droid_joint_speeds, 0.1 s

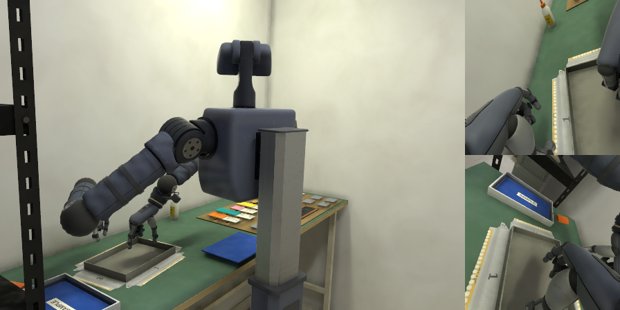R joints 78 -2 -115 95 55 -33 33, 345 191 71, -1 1 -100, 11 99 1, 53, tips 15 1 125, 15 93 125, 6 43 75, -10 40 66, -22 39 60. L joints 19 52 -30 102 63 -62 -17, 490 276 70, -8 5 -100, -73 68 9, 39, tips 15 -10 116, 15 -84 116, 6 -43 75, -10 -40 67, -22 -39 60. Torso joints 826. Base. Camera -765 835 583, 71 -69 -15, -69 -72 3

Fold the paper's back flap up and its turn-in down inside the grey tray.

[-0.56, -0.05, 0.13, -0.45, 0.17, 0.03, -0.95, 0.45, 0.000, 0.000, 0.000, 0.000, 0.000, 0.000, 0.000, 0.000, 0.000, 0.000, 0.000, 0.000, 0.000, 0.000, 0.000, 0.18, -0.32, -0.22, -0.57, 0.07, 0.09, -0.67, 0.59, 0.000, 0.000, 0.000, 0.000, 0.000, 0.000, 0.000, 0.000, 0.000, 0.000, 0.000, 0.000, 0.000, 0.000, 0.000, -0.012, 0.000, 0.000, 0.00]
